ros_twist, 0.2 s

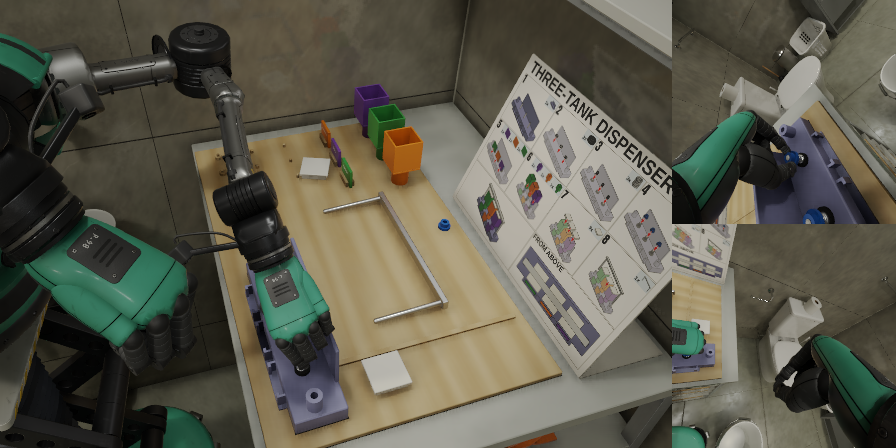R 312 -237 321, 0 1 -100, 90 -44 -1, 0, tips 16 38 123, 17 51 125, 7 44 68, -10 41 61, -22 40 55. L 432 -93 76, 24 1 -97, -18 98 -4, 4, tips 15 -33 125, 16 -59 126, 6 -44 67, -10 -41 60, -21 -40 55. Base. Camera 413 -546 729, 10 73 -68, 99 -14 0

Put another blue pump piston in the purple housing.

right_twist: {linear: {x: 0.000, y: 0.000, z: 0.000}, angular: {x: 0.00, y: 0.00, z: 0.00}}
right_gripper: {position: 0.000}
right_thumb: {thumb_x: 0.000, thumb_y: 0.000, thumb_z: 0.000}
right_index: {index_x: -0.002, index_y: -0.006, index_z: -0.002}
right_middle: {middle_x: 0.000, middle_y: 0.000, middle_z: 0.000}
right_ring: {ring_x: 0.000, ring_y: 0.000, ring_z: 0.000}
right_little: {little_x: 0.000, little_y: 0.000, little_z: 0.000}
left_twist: {linear: {x: 0.000, y: 0.000, z: 0.000}, angular: {x: 0.00, y: 0.00, z: 0.00}}
left_gripper: {position: 0.005}
left_thumb: {thumb_x: -0.005, thumb_y: 0.021, thumb_z: 0.005}
left_index: {index_x: 0.000, index_y: -0.015, index_z: 0.005}
left_middle: {middle_x: 0.000, middle_y: 0.000, middle_z: 0.000}
left_ring: {ring_x: 0.000, ring_y: 0.000, ring_z: 0.000}
left_little: {little_x: 0.000, little_y: 0.000, little_z: 0.000}
cmd_vel: {linear: {x: 0.000, y: 0.000}, angular: {z: 0.00}}
